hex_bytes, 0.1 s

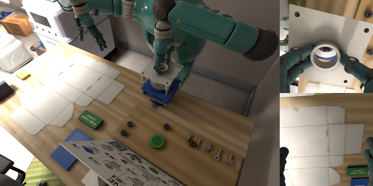R -262 449 709, 0 100 0, 83 0 -56, 126, tips 0 -75 146, 12 74 147, -12 74 147. L 58 463 523, 0 100 1, -42 1 -91, 40, tips 0 28 145, 12 -29 146, -12 -28 146. Base. Camera 1406, -5 77 64, 100 7 0

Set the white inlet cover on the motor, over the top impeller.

8008008008008008000008008008008008008008008008007FC7FB815800800800CCA800800800800800800800800800800800800
